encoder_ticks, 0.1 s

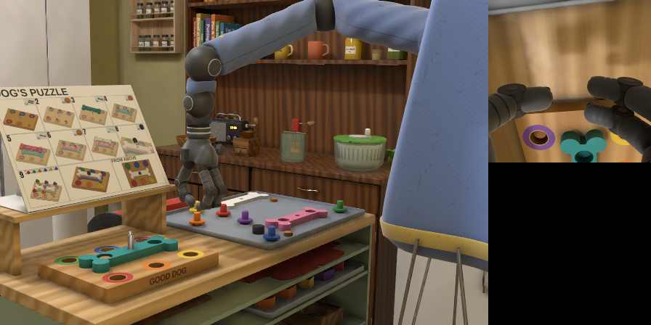R joints 106 21 -116 104 -67 9 4, 733 -28 987, 1 0 -100, -98 20 -1, 32, tips 0 -28 158, 15 26 160, -15 26 160. Torso joints 766. Base. Camera -244 1116 1338, 58 -80 -15, -81 -59 1
3253,2284,732,3235,1282,2148,2091,32,0,-28,158,15,26,160,-15,26,160,766,0,0,2048

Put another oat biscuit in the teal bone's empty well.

3253,2343,724,3253,1277,2137,2088,31,0,-28,158,15,26,160,-15,26,160,766,0,0,2048
